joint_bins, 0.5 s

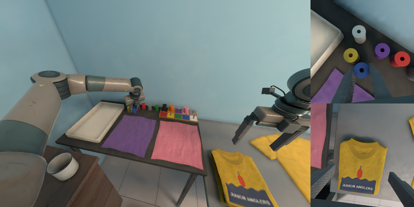R joints 104 64 -87 127 -76 98 -116, 457 -324 1009, 0 0 -100, 1 -100 0, 128. L joints 99 39 -109 96 -106 81 -76, 707 299 885, 27 26 -93, 70 -72 0, 31. Torso joints 640. Base. Head 11 36. Camera 142 17 1382, 79 16 -58, 20 -98 0

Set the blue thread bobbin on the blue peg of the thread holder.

128 128 128 128 128 128 128 255 143 127 132 129 141 136 117 53 128 128 128 128 128 128
